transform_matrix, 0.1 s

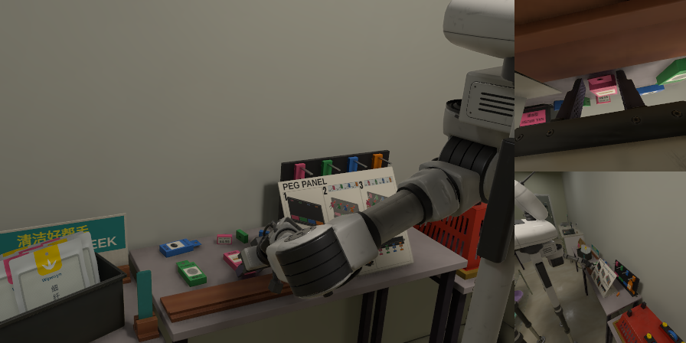R 710 89 19, 67 -15 -73, 23 97 0, 46. Base. Camera -145 892 702, 68 -65 -34, -68 -73 4
matrix: -0.706 0.225 0.671 0.710 0.166 0.974 -0.152 0.089 -0.688 0.004 -0.726 0.019; gripper: 0.046
base: 0.000 0.000 0.000

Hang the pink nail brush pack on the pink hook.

matrix: -0.707 0.226 0.670 0.710 0.166 0.974 -0.152 0.089 -0.687 0.004 -0.726 0.019; gripper: 0.028
